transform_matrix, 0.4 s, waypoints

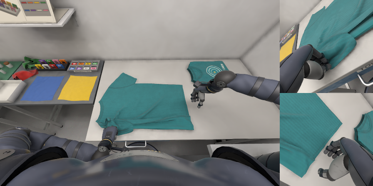R 393 -339 981, -47 -3 -88, 88 7 -47, 44, tips 15 17 125, 21 76 125, 4 76 125, -12 77 122, -28 79 109. L 240 152 837, 7 0 -100, -100 -1 -7, 0, tips 12 -53 119, 21 -49 123, 2 -56 125, -12 -50 122, -27 -52 110. Base. Head 0 58. Camera 119 0 1533, 53 0 -85, 0 -100 0
right matrix: -0.073 0.882 -0.466 0.393 0.997 0.065 -0.034 -0.339 0.001 -0.468 -0.884 0.981; gripper: 0.044; thumb: 0.015 0.017 0.125; index: 0.021 0.076 0.125; middle: 0.004 0.076 0.125; ring: -0.012 0.077 0.122; little: -0.028 0.079 0.109
left matrix: 0.007 -0.998 0.068 0.240 -1.000 -0.007 0.004 0.152 -0.004 -0.068 -0.998 0.837; gripper: 0.000; thumb: 0.012 -0.053 0.119; index: 0.021 -0.049 0.123; middle: 0.002 -0.056 0.125; ring: -0.012 -0.050 0.122; little: -0.027 -0.052 0.110
base: 0.000 0.000 0.000
head: -0.001 1.013

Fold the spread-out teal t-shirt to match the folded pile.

right matrix: -0.079 0.884 -0.461 0.393 0.997 0.070 -0.037 -0.338 0.000 -0.462 -0.887 0.981
left matrix: 0.008 -1.000 -0.023 0.255 -1.000 -0.008 -0.004 0.153 0.004 0.023 -1.000 0.879; thumb: 0.021 -0.078 0.102; index: 0.020 -0.032 0.114; middle: 0.004 -0.043 0.120; ring: -0.012 -0.050 0.121
head: -0.001 1.011
